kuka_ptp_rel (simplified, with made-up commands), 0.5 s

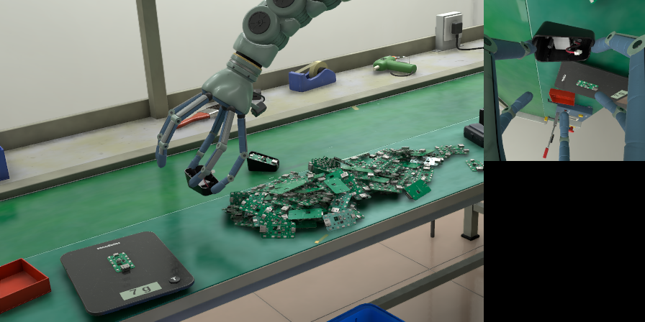R joints -28 21 -9 10 37 15 -106, 525 582 120, 15 59 -79, -70 63 34, 102, tips 0 -66 191, 62 -20 192, 31 43 191, -31 43 191, -52 -17 191. Torso joints 48. Camera -466 1131 549, 77 -53 -35, -58 -81 -8

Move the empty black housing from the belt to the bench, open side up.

PTP_REL {A1 -3.34, A2 3.35, A3 -0.45, A4 -2.82, A5 -9.98, A6 -0.63, A7 11.93}
GRIP(84.6)
SET_thumb({thumb_x 0.0, thumb_y 6.4, thumb_z -0.1})
SET_index({index_x -8.8, index_y 2.9, index_z -0.9})
SET_middle({middle_x -5.4, middle_y -6.7, middle_z -1.0})
SET_ring({ring_x 5.9, ring_y -7.8, ring_z -1.0})
SET_little({little_x 9.0, little_y 3.4, little_z -1.0})
